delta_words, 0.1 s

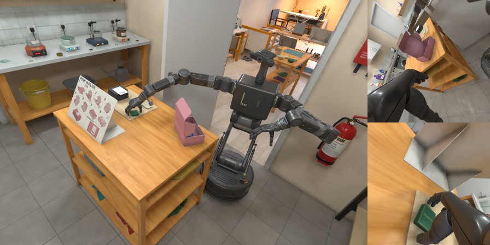R -268 934 1296, -11 97 23, -90 0 -44, 79, tips 15 0 124, 24 93 125, 6 94 125, -10 40 66, -21 39 60. L 553 785 924, -13 97 -22, 90 2 -44, 96, tips 15 12 123, 21 -105 124, 4 -106 125, -12 -107 122, -28 -103 103. Base. Camera 1807, 7 60 79, 99 -11 0

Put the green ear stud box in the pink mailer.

R right 0 close 11t500505500i500494500m500495500l500500500 L right 0 tipaway 0 close 1t500500500i500500500m500500500r500500500l500499500 B500500500
